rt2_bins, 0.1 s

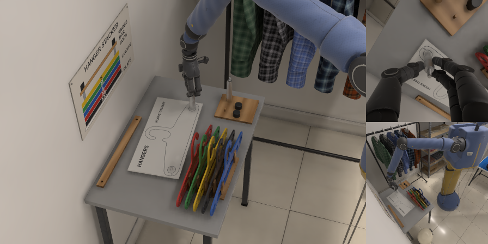R 38 -1074 895, 1 1 -100, 35 94 1, 11, tips 0 -17 176, 15 21 178, -15 12 177. Base. Camera 1211 302 2504, -45 -55 -71, -75 66 -3

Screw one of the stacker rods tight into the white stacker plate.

0 128 128 128 128 129 89 254 128 128 128 128 128 128 128 128 128 128 128 128
